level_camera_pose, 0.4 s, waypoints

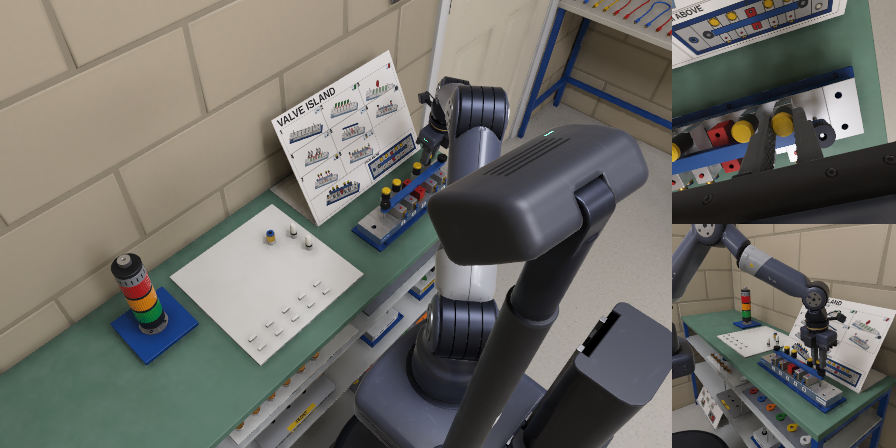R 245 1001 1087, -12 99 12, 69 -1 72, 20. Base. Camera 1904, 0 76 65, 100 0 0
R561750522488599512569499572020 B500500500

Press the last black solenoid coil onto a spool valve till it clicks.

R561753522488599512569499572000
